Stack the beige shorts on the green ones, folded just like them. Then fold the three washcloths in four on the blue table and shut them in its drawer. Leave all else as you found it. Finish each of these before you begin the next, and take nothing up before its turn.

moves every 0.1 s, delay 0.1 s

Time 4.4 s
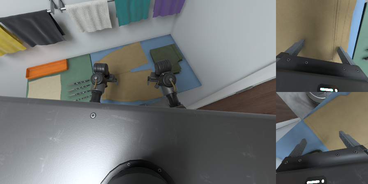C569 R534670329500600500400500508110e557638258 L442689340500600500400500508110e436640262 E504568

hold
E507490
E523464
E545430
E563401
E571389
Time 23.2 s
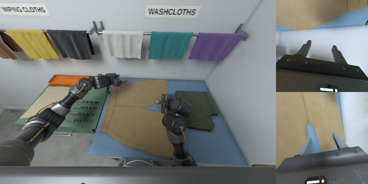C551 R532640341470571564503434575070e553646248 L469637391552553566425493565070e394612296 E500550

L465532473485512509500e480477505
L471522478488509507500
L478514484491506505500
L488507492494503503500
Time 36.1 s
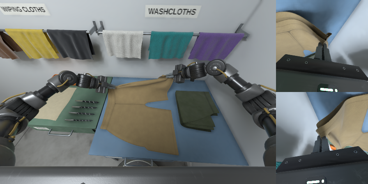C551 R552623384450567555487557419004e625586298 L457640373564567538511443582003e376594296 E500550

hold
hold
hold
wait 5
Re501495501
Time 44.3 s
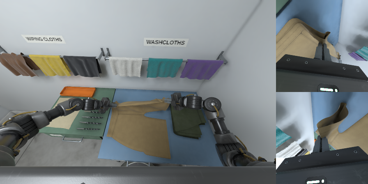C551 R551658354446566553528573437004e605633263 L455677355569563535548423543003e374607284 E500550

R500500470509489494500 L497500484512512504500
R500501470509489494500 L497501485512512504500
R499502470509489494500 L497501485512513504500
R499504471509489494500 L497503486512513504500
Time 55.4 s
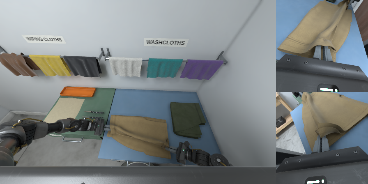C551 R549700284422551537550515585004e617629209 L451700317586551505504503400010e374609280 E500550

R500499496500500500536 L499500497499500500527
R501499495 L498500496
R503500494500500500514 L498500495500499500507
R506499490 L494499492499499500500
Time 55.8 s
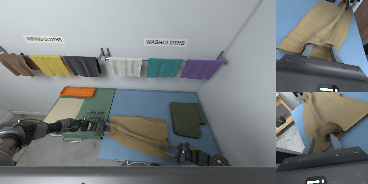C551 R549700282422551537550515585051e617628208 L451700316586551505504502400052e374609280 E500550

R509499486 L490498490
R513498483e513487490 L485497489499499500500
R516497484e514486491 L483497490499499500500
R519496486 L481495492
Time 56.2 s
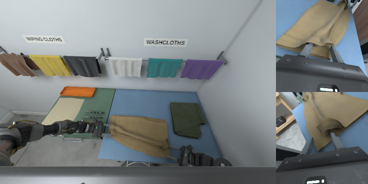C551 R552700278422551537550515585058e620625205 L447700313586551505505501400058e371608278 E500550

R519495490 L479494496
R519494493500500499500 L478493499
R519492496 L478492501500500501500
R518491496 L479491501
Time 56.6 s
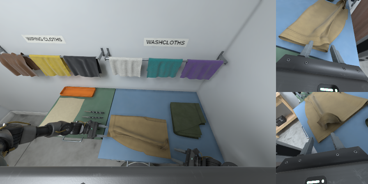C551 R559698274422551537550515585058e625620203 L440698311586551505506500400058e366605275 E500550

R517490497499500499500 L479490502500500502500
R517489498499500498500 L480489502
R501500499500500500500 L502499499500500500500
hold
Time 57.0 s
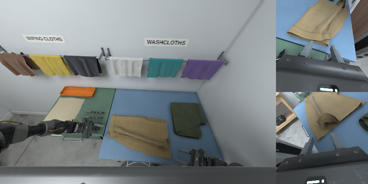C551 R565695272423552537550515585058e629616201 L432694312585552506506501400058e363600273 E500550

hold
hold
hold
R498499501497502500500
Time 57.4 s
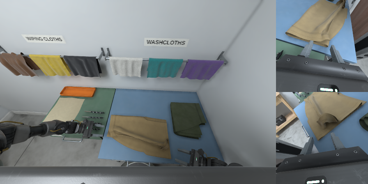C551 R564695272423552537550515585058e628616201 L434696311585552505506500400058e364601274 E500550

R495497502494505500500
R491493503489509500500
R489491503487512499500
R487489505485514499500
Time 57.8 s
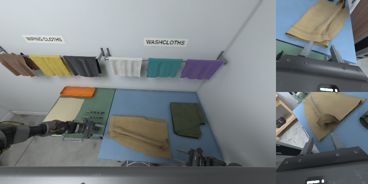C551 R561694273424554537555521581058e626617200 L434695311585552505506500400058e363601274 E500550

R486489505485515499500
R487489505485515499500
R488490504486515499500 L501500500
R489490504486516500500
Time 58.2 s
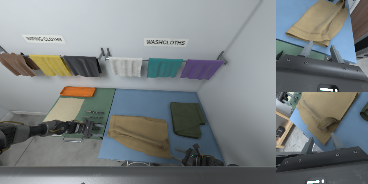C551 R557690275433563539569534564058e624618196 L434695311585552505506500400058e364601274 E500550

R489489504487516500500
R489489505487516500500
R488489504487516499500
R489490505487517500500
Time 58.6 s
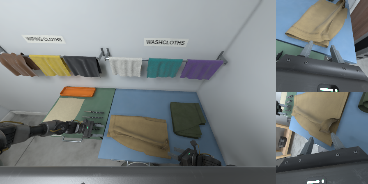C551 R553686277441570541580543542058e620620194 L434695311585552505506500400058e363601274 E500550

R490489505488517500500
R491489505489517500500
R491489504489516500500e488512505
R492492503491514500500e490511507
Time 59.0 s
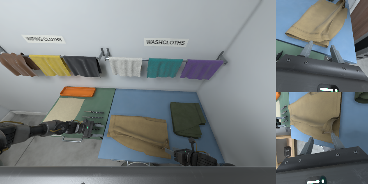C551 R549682278450576541586548516058e616623195 L434695311585552505506500400058e363602274 E500550

R494494503493511500500e494509507
hold
R499498501
R500499500500500500500
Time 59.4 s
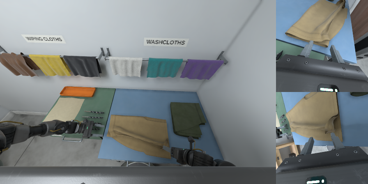C551 R546679279456580540587549497058e613626197 L434695311585552505506500400058e363601274 E500550

L500500500
hold
R500501501500501500500
R501503506499506499500
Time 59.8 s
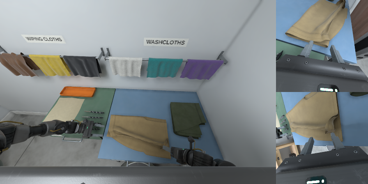C551 R546679279456580540587549497058e613626198 L434695311585552505506500400058e363601274 E500550

R502506513497513498500e488508503
R503509520494523497500e482514507
R504512522490531497500e475518509
R503515518486538497500e465523510
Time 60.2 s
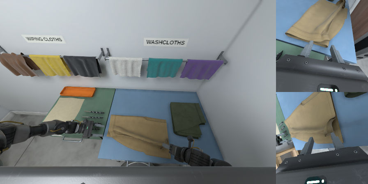C551 R547681284464583543587547483058e610629199 L434695312585552505506500400058e363601274 E500550

R501516510482540497500e460523512
R495515499479540498500e458523513
R490512490478537499500e459520514
R485508483478531501500e465516515
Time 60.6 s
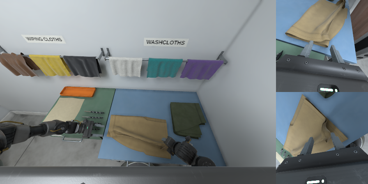C551 R547687288488592537567535434058e596638203 L434695311585552505506500400058e363602274 E500550

R485504484482524501500e475511515
R487502486486516501500e482508511
R493501492492508500500
R498500497497503500500
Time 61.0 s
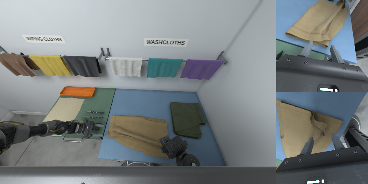C551 R542689282495599516540516410058e585642207 L434695311585552505506500400058e364601274 E500550

hold
hold
R500502500500500500488
R500511500
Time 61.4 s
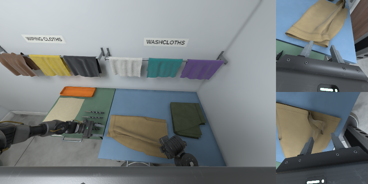C551 R541689282496599513537514408058e584643208 L434695311585552505506500400058e363601274 E500550

R501521500500500500486
R501528500
R501528500
R500519500
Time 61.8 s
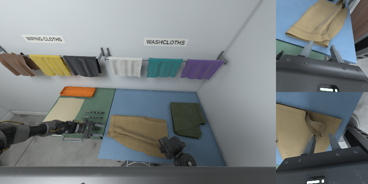C551 R541696282496599513537514408044e583643207 L434695311585552505506500400058e363601274 E500550

hold
hold
hold
hold
R501500500500500500489
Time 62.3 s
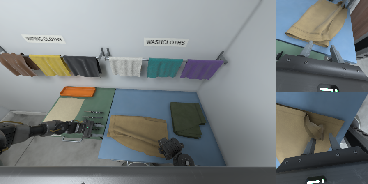C551 R541700282496599513537514408044e583643207 L434695311585552505506500400058e363601274 E500550

hold
hold
hold
R500500500500500500489
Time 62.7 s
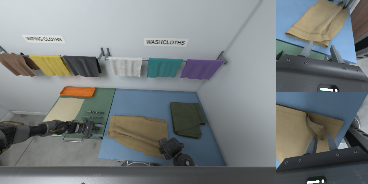C551 R541700282496599513537514408033e583643207 L434695311585552505506500400058e363601274 E500550

hold
hold
hold
R500500500500500500490
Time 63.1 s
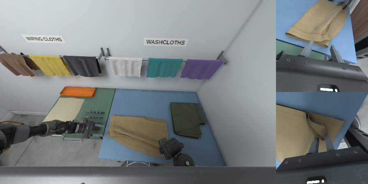C551 R541700282496599513537514408022e583643207 L434695311585552505506500400058e363601274 E500550

hold
R500500500500500500497
hold
R500500500500500500495
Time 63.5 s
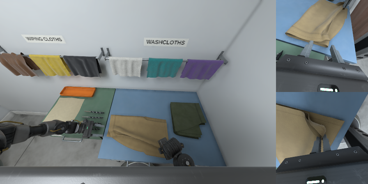C551 R541700282496599513537514408008e583643207 L434695311585552505506500400058e363601274 E500550

hold
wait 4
R502495501
R503489502501499500500
R506481504502498499500
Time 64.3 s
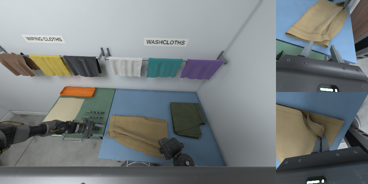C551 R541700282496599513537514408003e583643207 L434695311585552505506500400058e363601274 E500550

R508476506502498499500
R510473508503498499500
R509473508503498500500
R511474509504498499500
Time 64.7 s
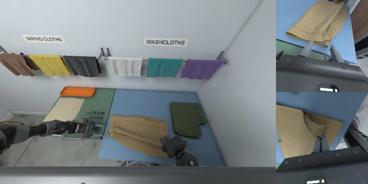C551 R544692284496599516540516410003e582642206 L434695311585552505506500400058e363601274 E500550

R512474511504498499500
R512474512505498498500
R512474513506498498500
R513475514506498498500
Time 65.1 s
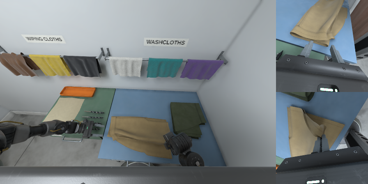C551 R548682288497598521542521412003e583643207 L434695311585552505506500400058e363601274 E500550

R513476514506498498500
R512476513506498498500
R513475513506498497500
R513475514506498497500
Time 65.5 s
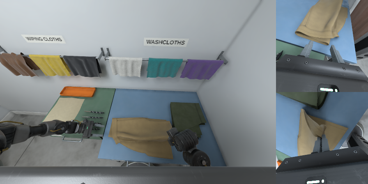C551 R552673292498596529545526415003e586643210 L434695311585552505506500400058e363601274 E500550

R513476514506499497500
R511480512505499498500
R508485509504499498500
R504491505
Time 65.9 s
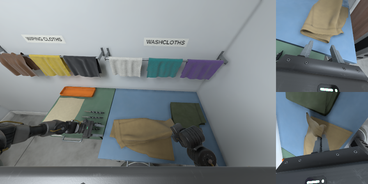C551 R557664297501593536548531418003e589643214 L434695311585552505506500400058e363601274 E500550

hold
hold
hold
hold
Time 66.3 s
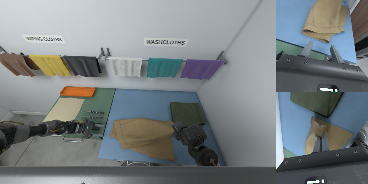C551 R558661299502593537549532419003e589643216 L434695311585552505506500400058e363601274 E500550

hold
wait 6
L503495499497498501500
L505491498495495503500
L508486497491491504500
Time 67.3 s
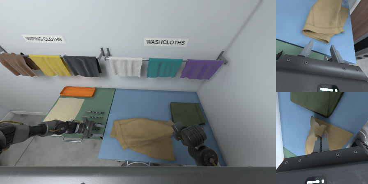C551 R558662299502593537549532419003e590643216 L435694311585553506507498400058e363601274 E500550

L511486495489488505500
L512486493487486505500
L513488492487485505500
L513489492487484504500
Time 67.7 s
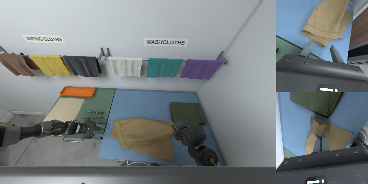C551 R558662299502593537549532419003e589643216 L438689309580559510523485404058e359597271 E500550

L513491492487484504500
L512492493488484504500
L513492493488485504500
L513492492488484503500
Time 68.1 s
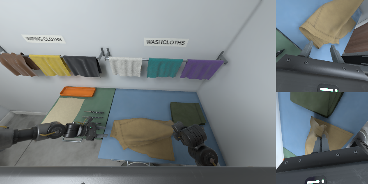C551 R558662299502593537549532419003e589643216 L443686307574566516544472415058e357596267 E500550

L513493492488484503500
L512495491489483503500
L512495492489484502500
L512495491489483502500
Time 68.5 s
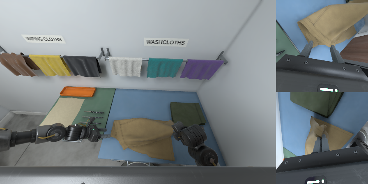C551 R558662299502593537549532419003e589643216 L448684303567571521562462431058e356596266 E500550

L513495492489483502500
L513496491489483502500
L513496492490483502500
L512496491490483501500
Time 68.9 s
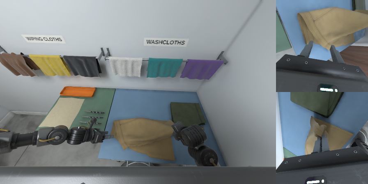C551 R558662299502593537549532419003e589643216 L453682300560576524576455453058e357598266 E500550

L512496491490483501500
L512496491490482501500
L513496491490482501500
L512496491490482501500e511509509
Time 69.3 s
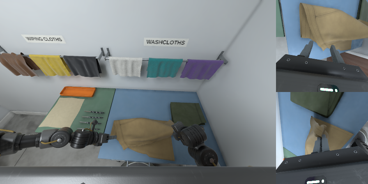C551 R558662299502593537549532419003e590643216 L457680297553580527585452477058e360602266 E500550

L512497492491483501500e512509511
L510497493493486501500
L508498495495489501500
L504498497497494501500
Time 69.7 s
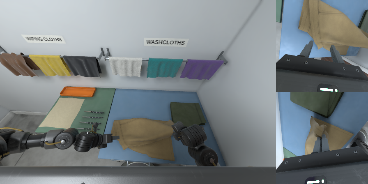C551 R558662299502593537549532419003e589643216 L461679294546584529588452501058e364605269 E500550

hold
hold
hold
L501501501500499499500
L505501504501496499500
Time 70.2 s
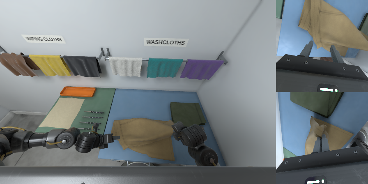C551 R558662299502593537549532419003e589643216 L462679294544585529588452505058e365606271 E500550

L513502511501491498500
L521503518502484498500e521528494
R501500500 L527505524501475497500e530540487
L528507523498467496500e539549477
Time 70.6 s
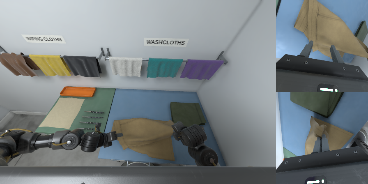C551 R558662299502593537549532419003e590643216 L467680298542583536585450516058e369611270 E500550

L524511518494460496500e547552470
L516516507489456498500e552553460
L508521492483453499500e556549453
L502525477478453500500
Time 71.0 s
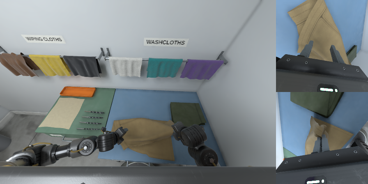C551 R558662299502593537549531419003e589643215 L475685304524586545563451560058e385630260 E500550

L499526465475456501500e553531453
L498524458475462501500e545521461
L499519458477469501500e536514468
L500513466482478501500e525508477
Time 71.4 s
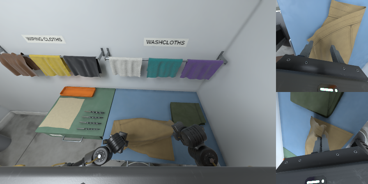C551 R558662299502593537549532419003e589643216 L475694291504597523520477595058e405643240 E500550

L500507479489487501500e515504487
Le505501496
L499501498
hold
